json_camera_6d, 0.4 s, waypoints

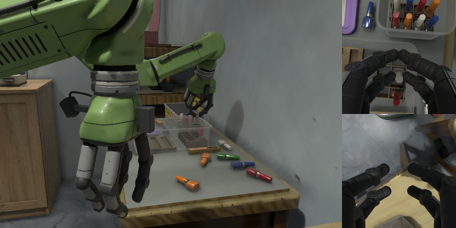R -74 117 375, -2 97 24, 38 -21 90, 24, tips 18 -20 147, 18 20 147, -18 20 146, -18 -20 146. L 89 -13 968, -14 77 62, 96 -5 29, 0, tips 18 5 146, 18 -8 146, -18 -11 147, -18 13 147. Base. Camera 337, 1 -97 -23
{"right": {"position": [-0.074, 0.117, 0.375], "rotation": [-0.923, -0.108, 0.368, 0.383, -0.210, 0.899], "gripper": 0.024, "thumb": [0.018, -0.020, 0.147], "index": [0.018, 0.020, 0.147], "middle": [-0.018, 0.020, 0.146], "ring": [-0.018, -0.020, 0.146]}, "left": {"position": [0.089, -0.013, 0.968], "rotation": [-0.255, -0.637, 0.728, 0.956, -0.054, 0.287], "gripper": 0.000, "thumb": [0.018, 0.005, 0.146], "index": [0.018, -0.008, 0.146], "middle": [-0.018, -0.011, 0.147], "ring": [-0.018, 0.013, 0.147]}, "base": [0.000, 0.000, 0.000]}

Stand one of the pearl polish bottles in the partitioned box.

{"right": {"position": [-0.074, 0.117, 0.375], "rotation": [-0.923, -0.108, 0.368, 0.383, -0.210, 0.899], "gripper": 0.024, "thumb": [0.018, -0.020, 0.147], "index": [0.018, 0.020, 0.147], "middle": [-0.018, 0.020, 0.146], "ring": [-0.018, -0.020, 0.146]}, "left": {"position": [0.085, -0.001, 0.971], "rotation": [-0.249, -0.641, 0.726, 0.964, -0.096, 0.246], "gripper": 0.000, "thumb": [0.018, 0.003, 0.145], "index": [0.018, -0.004, 0.144], "middle": [-0.018, -0.004, 0.144], "ring": [-0.018, 0.006, 0.144]}, "base": [0.000, 0.000, 0.000]}
